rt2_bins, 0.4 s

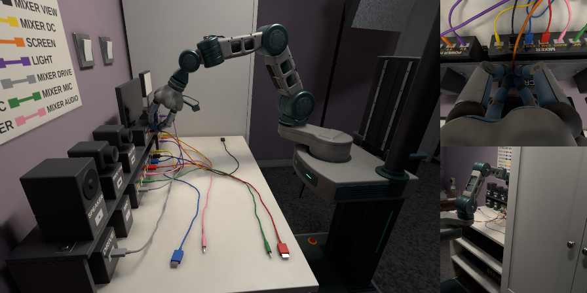R 706 -76 171, 51 -4 -86, 65 67 36, 6, tips 0 -16 158, 15 0 158, 0 9 157, -10 0 159. Base. Camera 553 721 430, -10 -91 -40, -99 10 1

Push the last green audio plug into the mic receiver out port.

0 89 146 144 128 128 145 234 128 129 128 128 128 128 128 129 129 126 128 129 128 128 128
